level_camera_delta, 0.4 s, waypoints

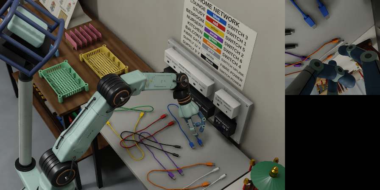R 252 1345 1143, 37 83 -41, 67 -55 -49, 31, tips 0 29 102, 18 10 147, -19 10 147. Base. Camera 1465, 0 70 72, 100 -1 0

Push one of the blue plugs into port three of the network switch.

R483544527503539489500t500500500i500500500m500500500 B500500500
